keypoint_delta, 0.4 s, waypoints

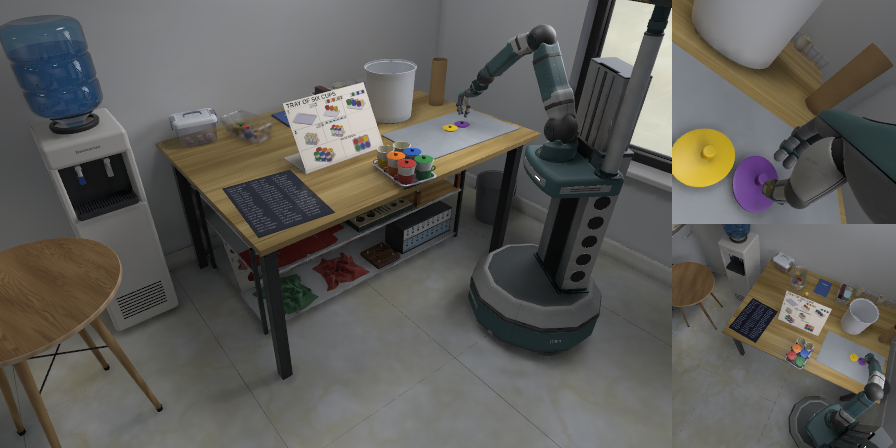R 588 856 2187, 0 100 0, -36 0 93, 26, tips 15 26 124, 21 67 125, 4 67 125. Base. Camera 1678, -2 56 83, 100 4 0

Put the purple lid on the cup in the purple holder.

R500521501t500499500i500500500m500500500 B500500500
